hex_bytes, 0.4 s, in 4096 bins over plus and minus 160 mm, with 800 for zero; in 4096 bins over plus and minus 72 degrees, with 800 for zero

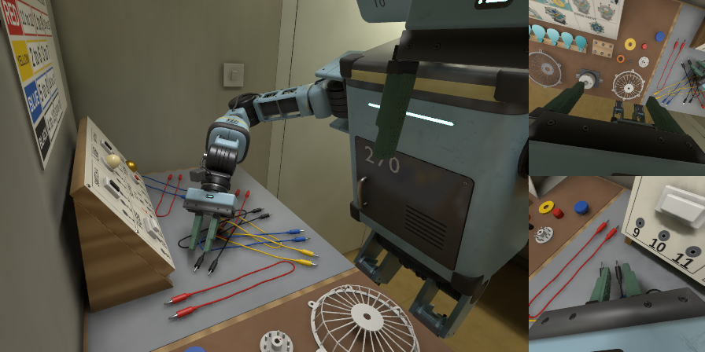R -111 397 495, -12 71 -69, -99 -1 16, 22. L 147 71 195, 0 100 0, -48 0 88, 110. Base. Camera 441, 3 41 91, 100 -7 0

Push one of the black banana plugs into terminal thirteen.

7228098FE7F87FE80BCC8800800800800800800000800800800
